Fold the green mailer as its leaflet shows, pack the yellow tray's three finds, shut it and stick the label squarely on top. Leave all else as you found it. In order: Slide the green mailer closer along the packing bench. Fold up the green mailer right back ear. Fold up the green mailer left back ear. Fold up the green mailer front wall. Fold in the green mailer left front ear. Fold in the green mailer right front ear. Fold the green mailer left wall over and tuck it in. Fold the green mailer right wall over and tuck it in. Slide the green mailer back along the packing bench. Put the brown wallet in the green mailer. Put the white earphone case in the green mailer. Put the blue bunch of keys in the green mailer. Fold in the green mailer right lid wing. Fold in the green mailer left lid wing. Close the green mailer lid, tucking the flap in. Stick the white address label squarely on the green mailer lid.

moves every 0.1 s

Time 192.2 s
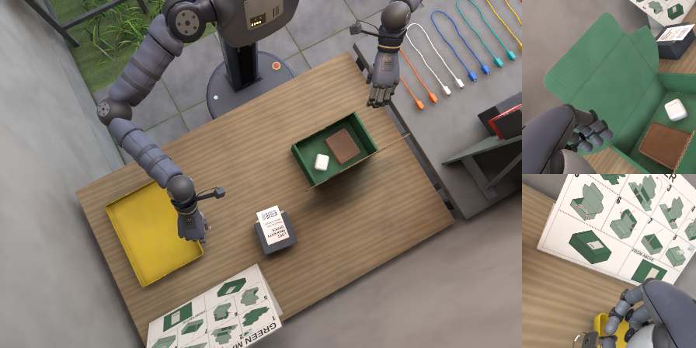C581 R451763247500600497510497401000t517536606i520555608m506545563r489543557l478541551e392723331 L583737352500598482503518598068t515495624i521412625m504412625r488412622l472411609e626701453

R545494531501493500500m500501499r500500499
R545493531500493500500
R546493531500493500500
R546493531501493500500
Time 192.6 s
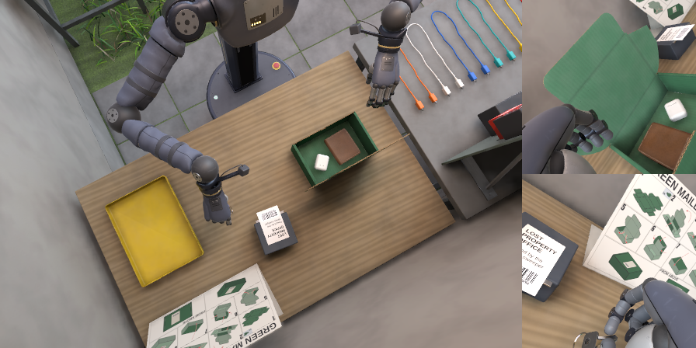C581 R473760263500600498522498402000t517536606i520555608m506546563r490543556l478541551e397728328 L583737352500598482503518598068t515495624i521412625m504412625r488412622l472411609e626701453

R545494531501494500500e521509489
R545494531500494499500
R546494531500493499500
R546494531500493500500
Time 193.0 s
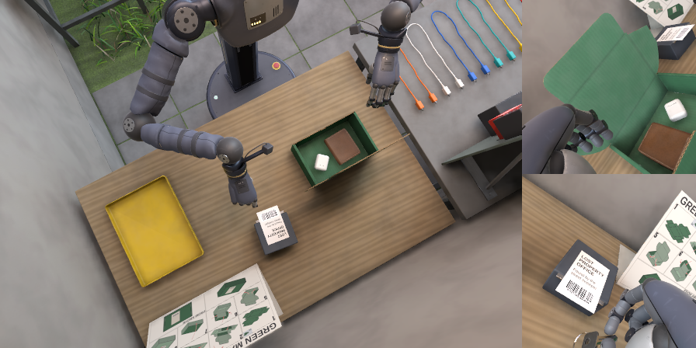C581 R492757276501600498531498405000t517536606i520555608m506546563r490543556l478541551e408732324 L583737352500598482503518598068t515495624i521412625m504412625r488412622l472411609e626701453

R545495531501493500500
R545495531501493500500
R545495531500493500500t502509495
R546495531500493500500e540506490
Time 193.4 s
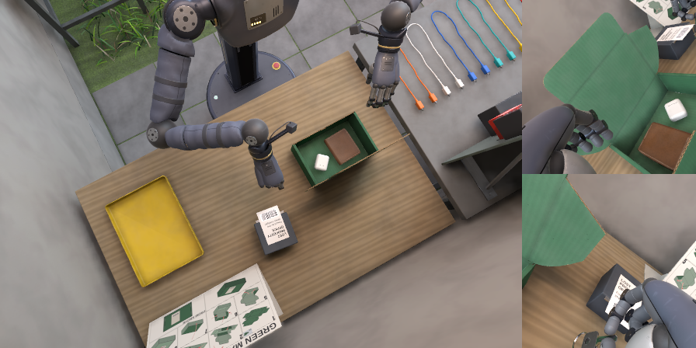C581 R511755289501600498540498408000t518536606i520555608m506546563r490543556l478541551e423737319 L583737352500598482503518598068t515495624i521412625m504412625r488412622l472411609e626701454

R546495532500493500500e542504491
R545496532500493500500e543504494
R545496531501493500500
R545496531501493500500
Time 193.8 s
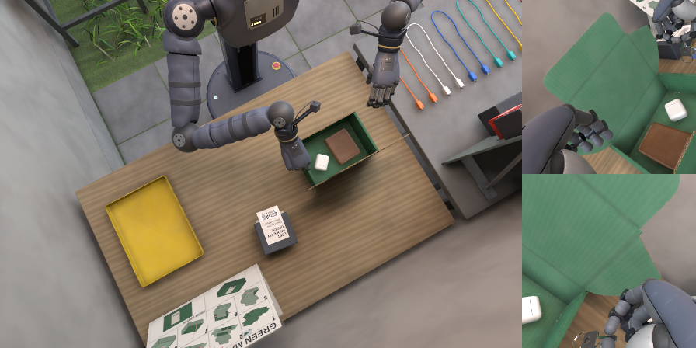C581 R528753301501600498548498412000t518536606i520555608m506546563r490543556l478541551e442739316 L583737352500598482503518598068t515495624i521412625m504412625r488412622l472411609e626701453

R545497532500492499500
R546497532500492499500
R545498531500492500500
R545500531500491500500e541496507
